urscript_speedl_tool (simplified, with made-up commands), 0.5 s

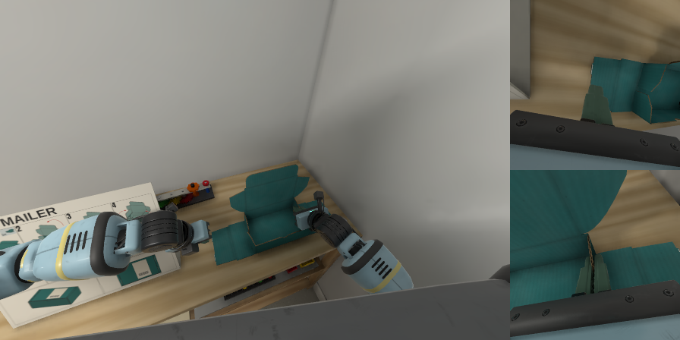R 170 581 395, -27 60 76, 94 0 33, 2. L -163 539 249, 20 92 34, 93 -29 24, 0. Base. Head -6 43. Camera 617, 0 68 73, 100 0 0

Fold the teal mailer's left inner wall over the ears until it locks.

right: speedl(in_tool([-0.001, 0.009, 0.000, 0.17, 0.01, 0.23]), a=5)
right: rq_move(255)
left: speedl(in_tool([-0.007, -0.013, 0.034, -0.10, -0.02, 0.01]), a=5)
left: rq_move(255)
set_base([0.000, 0.000, 0.000])
set_head([0.00, 0.00])
